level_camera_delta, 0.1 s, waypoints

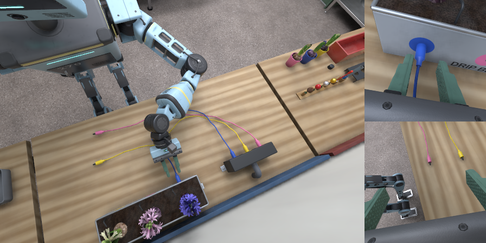R -542 453 131, 71 67 22, 27 3 -96, 110. L 3 673 26, 30 56 -77, -93 -1 -37, 34. Base. Camera 1562, 5 94 33, 100 -6 0

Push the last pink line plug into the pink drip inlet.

R500500500 L464492533501515500500 B500500500
